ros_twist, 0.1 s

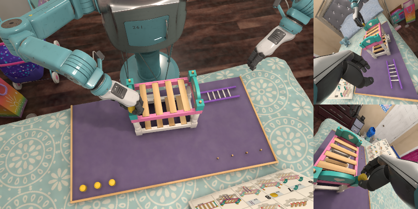R 604 -116 258, 0 0 -100, 50 87 0, 16, tips 15 31 124, 24 63 125, 6 61 125. L 513 346 264, 0 0 -100, -50 86 0, 26, tips 15 -26 124, 24 -67 126, 6 -67 125. Base. Camera 916 -65 876, -45 5 -89, 18 98 -3

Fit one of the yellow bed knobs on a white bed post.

right_twist: {linear: {x: -0.002, y: -0.002, z: -0.027}, angular: {x: 0.00, y: 0.00, z: 0.00}}
right_gripper: {position: 0.002}
right_thumb: {thumb_x: 0.000, thumb_y: 0.000, thumb_z: 0.000}
right_index: {index_x: 0.000, index_y: 0.000, index_z: 0.000}
right_middle: {middle_x: 0.000, middle_y: 0.000, middle_z: 0.000}
left_twist: {linear: {x: 0.000, y: 0.000, z: 0.000}, angular: {x: 0.00, y: 0.00, z: 0.00}}
left_gripper: {position: 0.026}
left_thumb: {thumb_x: 0.000, thumb_y: 0.000, thumb_z: 0.000}
left_index: {index_x: 0.000, index_y: 0.000, index_z: 0.000}
left_middle: {middle_x: 0.000, middle_y: 0.000, middle_z: 0.000}
cmd_vel: {linear: {x: 0.000, y: 0.000}, angular: {z: 0.00}}
